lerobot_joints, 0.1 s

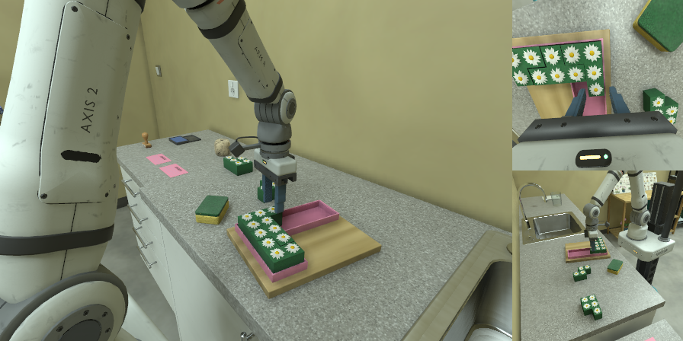R joints -7 16 119 0 45 28, 492 53 79, 0 0 -100, 37 93 0, 44. Torso joints 504. Camera 55 -289 401, 68 61 -40, 67 -75 -1
{"j1.pos": -6.9, "j2.pos": 16.3, "j3.pos": 118.8, "j4.pos": 0.2, "j5.pos": 45.0, "j6.pos": 28.2, "grip.pos": 40, "t1.pos": 503.6}

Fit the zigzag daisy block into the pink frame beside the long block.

{"j1.pos": -9.3, "j2.pos": 17.8, "j3.pos": 112.2, "j4.pos": 0.2, "j5.pos": 50.1, "j6.pos": 28.9, "grip.pos": 76, "t1.pos": 503.5}
